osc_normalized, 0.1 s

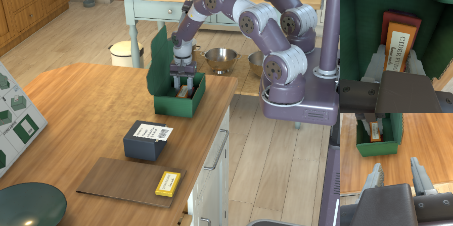R 521 -299 198, 11 82 -56, 98 1 20, 50. L 464 -53 43, 1 0 -100, -100 -4 -1, 39. Base. Camera -78 1601 983, 30 -81 -51, -95 -31 -5

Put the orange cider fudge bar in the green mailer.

[0.000, 0.000, 0.000, 0.000, 0.000, 0.000, -0.07, 0.000, 0.000, -0.003, 0.000, 0.000, 0.000, -0.10, 0.000, 0.000, 0.000]
